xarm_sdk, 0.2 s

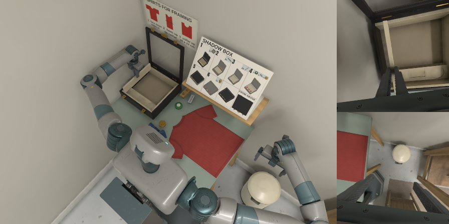R 480 -375 279, 0 0 -100, 1 -100 0, 128. L 554 677 181, 0 11 -99, -2 -99 -11, 11. Base. Camera -76 -301 1565, 33 37 -87, 63 -77 -9
right.set_servo_cartesian([480.0, -375.3, 279.2, 179.8, 0.1, 0.7])
right.set_gripper_position(850)
left.set_servo_cartesian([553.8, 677.4, 180.8, -173.7, 0.3, -1.2])
left.set_gripper_position(73)
base.move(0.0, 0.0, 0.0)

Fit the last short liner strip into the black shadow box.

right.set_servo_cartesian([480.1, -375.4, 279.1, 179.8, 0.2, 0.7])
left.set_servo_cartesian([572.6, 700.9, 168.4, -173.2, 0.2, -0.5])
left.set_gripper_position(0)
base.move(-0.1, 0.0, 0.0)
